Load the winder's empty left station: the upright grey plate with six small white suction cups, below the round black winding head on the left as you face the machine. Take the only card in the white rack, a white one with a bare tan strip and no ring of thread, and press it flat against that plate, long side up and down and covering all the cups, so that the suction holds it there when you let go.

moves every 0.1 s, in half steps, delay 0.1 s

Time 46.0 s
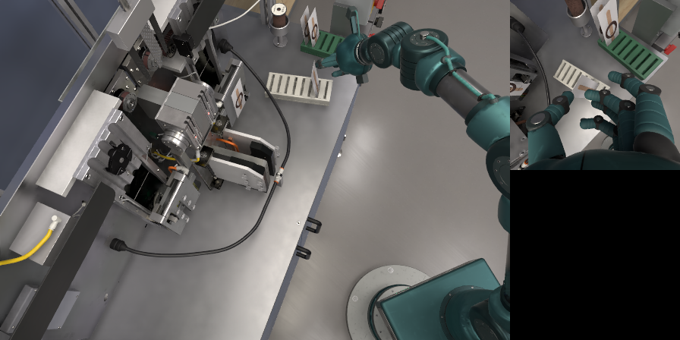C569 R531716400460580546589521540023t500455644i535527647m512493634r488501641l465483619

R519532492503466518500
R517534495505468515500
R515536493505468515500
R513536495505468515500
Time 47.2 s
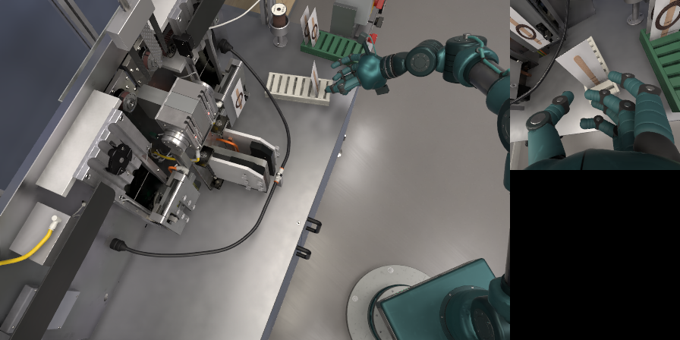C569 R534735398424562520549534580023t500455644i535527647m512493634r488501641l465483619

R484516503
R471530506
R464536505
R471530506
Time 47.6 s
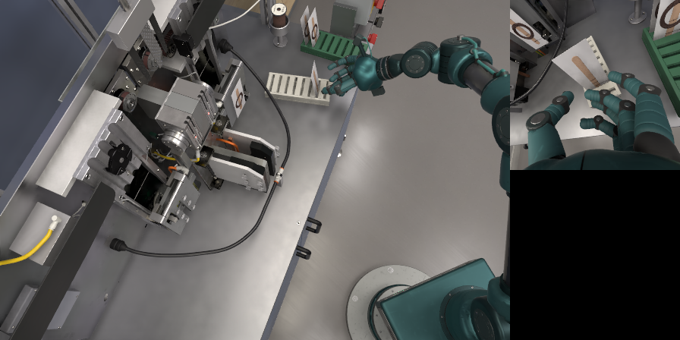C569 R530739399424562520549534580023t500455644i535527647m512493634r488501641l465483619

R473524505
R474514505
R480508504
R486506503
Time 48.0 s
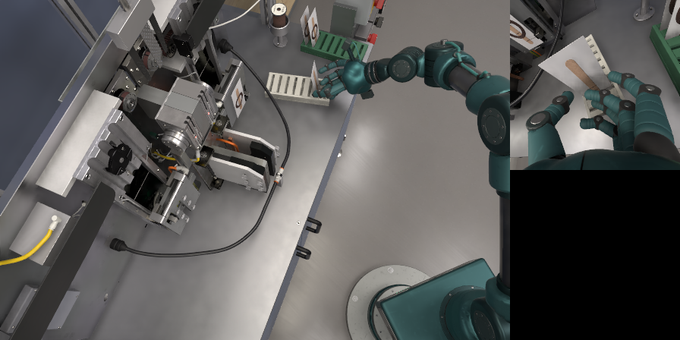C569 R524743400424562520549534580023t500455644i535527647m512493634r488501641l465483619

hold
hold
Rm500501501
hold
R498500500500500498500t500503500i500499500
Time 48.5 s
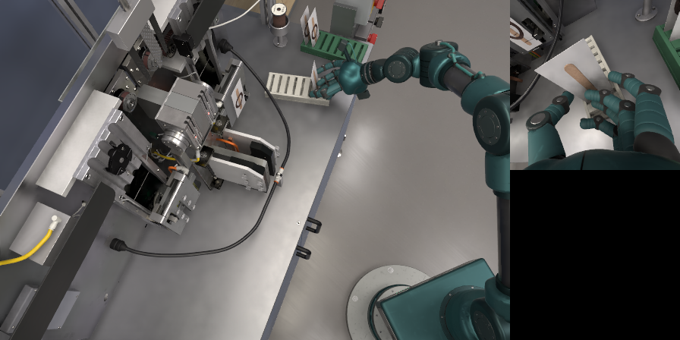C569 R523744400424562520549534580023t500455644i535527647m512493634r488501641l465483619

hold
hold
hold
R500500500i500499500
hold
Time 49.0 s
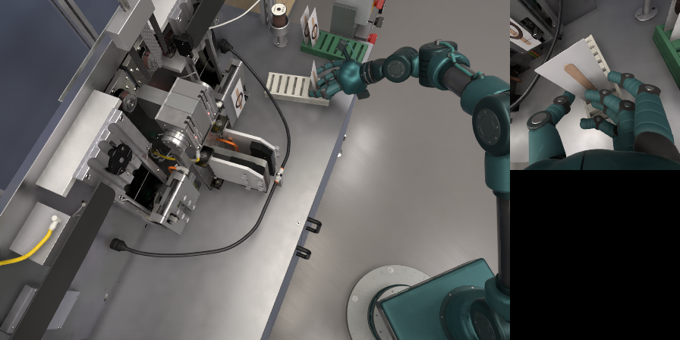C569 R523744400425563520549534580021t500458644i535525647m512493634r488501641l465483619

hold
Ri500499500
hold
hold
Ri500499500
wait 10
R500498500
R498486500
R496474501
R496466501
